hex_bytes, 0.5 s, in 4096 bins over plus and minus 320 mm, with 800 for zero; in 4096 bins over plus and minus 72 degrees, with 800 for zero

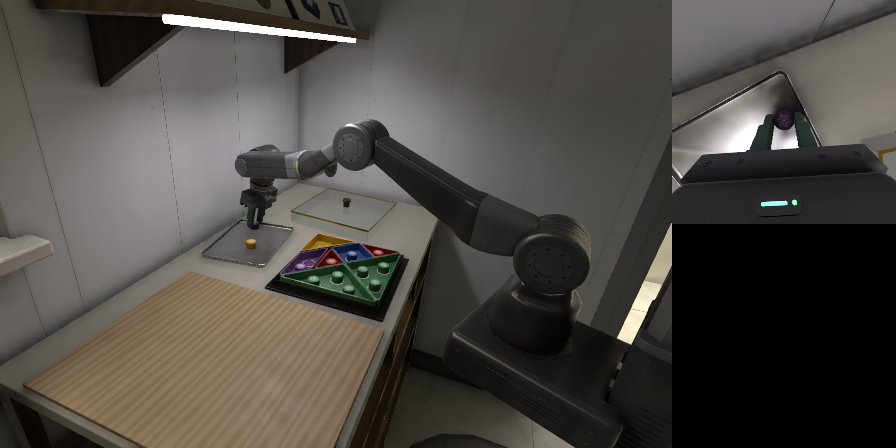R -231 521 1106, -19 97 14, 59 0 81, 29. Base. Camera 548, 2 42 91, 100 -6 0

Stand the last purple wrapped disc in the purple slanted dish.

7CE7E56A07F97FE815C62800800800
